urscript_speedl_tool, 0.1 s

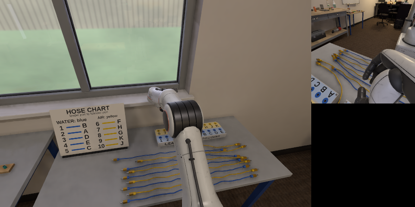R 191 619 634, 48 85 21, 39 0 -92, 10, tips 24 44 154, 25 90 157, 9 62 105, -14 57 93, -31 55 84. Base. Camera 774, 0 56 83, 100 0 0

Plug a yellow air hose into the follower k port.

speedl(in_tool([0.071, 0.076, 0.033, 0.00, 0.00, 0.00]), a=5)
rq_move(236)
set_thumb([0.000, 0.000, 0.000])
set_index([0.000, 0.000, 0.000])
set_middle([0.000, 0.000, 0.000])
set_ring([0.000, 0.000, 0.000])
set_little([0.000, 0.000, 0.000])
set_base([0.000, 0.000, 0.00])
